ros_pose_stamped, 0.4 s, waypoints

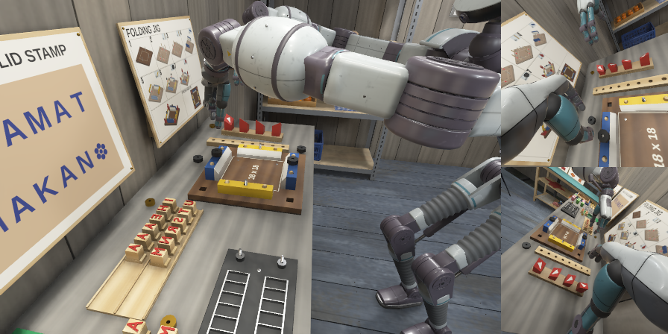R 715 -461 210, 0 1 -100, 49 87 1, 119, tips 22 -35 139, 30 150 140, 6 151 141. L 866 -126 178, 8 0 -100, -19 98 -2, 27, tips 22 -25 153, 22 -90 155, 9 -54 92. Camera 893 695 479, -14 -86 -50, -99 15 1
right_pose: {position: {x: 0.7148, y: -0.4605, z: 0.2102}, orientation: {x: 0.252, y: 0.968, z: 0.004, w: 0.000}}
right_gripper: {position: 0.1190}
right_thumb: {thumb_x: 0.0215, thumb_y: -0.0352, thumb_z: 0.1393}
right_index: {index_x: 0.0297, index_y: 0.1499, index_z: 0.1396}
right_middle: {middle_x: 0.0058, middle_y: 0.1511, middle_z: 0.1408}
left_pose: {position: {x: 0.8663, y: -0.1256, z: 0.1781}, orientation: {x: -0.096, y: 0.995, z: -0.004, w: 0.040}}
left_gripper: {position: 0.0266}
left_thumb: {thumb_x: 0.0216, thumb_y: -0.0253, thumb_z: 0.1531}
left_index: {index_x: 0.0219, index_y: -0.0901, index_z: 0.1546}
left_middle: {middle_x: 0.0088, middle_y: -0.0544, middle_z: 0.0924}

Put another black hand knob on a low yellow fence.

right_pose: {position: {x: 0.7157, y: -0.4612, z: 0.2101}, orientation: {x: 0.252, y: 0.968, z: 0.004, w: 0.000}}
right_thumb: {thumb_x: 0.0214, thumb_y: -0.0354, thumb_z: 0.1390}
right_index: {index_x: 0.0297, index_y: 0.1494, index_z: 0.1394}
left_pose: {position: {x: 0.8950, y: -0.1708, z: 0.1171}, orientation: {x: -0.032, y: 0.995, z: 0.001, w: 0.097}}
left_gripper: {position: 0.0262}
left_thumb: {thumb_x: 0.0221, thumb_y: -0.0247, thumb_z: 0.1530}
left_index: {index_x: 0.0217, index_y: -0.0898, index_z: 0.1545}
left_middle: {middle_x: 0.0080, middle_y: -0.0543, middle_z: 0.0922}
